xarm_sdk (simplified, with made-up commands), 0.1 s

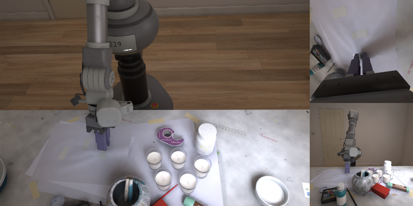R 645 12 23, 37 -8 -93, -91 18 -38, 12. Camera 993 216 637, -64 -6 -77, -4 100 -5
arm.set_servo_cartesian([644.6, 12.5, 23.0, -157.9, 0.0, -101.4])
arm.set_gripper_position(112)

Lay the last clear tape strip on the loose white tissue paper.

arm.set_servo_cartesian([640.9, 13.6, 23.0, -157.9, 0.0, -101.4])
